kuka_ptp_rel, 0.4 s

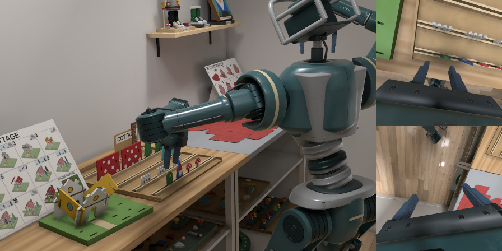R joints 149 59 -112 98 -57 115 -105, 362 -328 1257, 0 -1 -100, 58 82 0, 110. L joints 57 74 -67 123 -113 85 77, 395 333 913, 17 9 -98, 47 -88 0, 48. Torso joints 407. Base. Camera -1127 1137 1510, 84 -48 -26, -51 -86 -3

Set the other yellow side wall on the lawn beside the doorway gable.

R: PTP_REL {A1 -0.03, A2 0.03, A3 -0.02, A4 -0.03, A5 -0.04, A6 -0.01, A7 -0.07}
L: PTP_REL {A1 -1.71, A2 -3.89, A3 -1.42, A4 -2.92, A5 -3.58, A6 -1.18, A7 1.43}
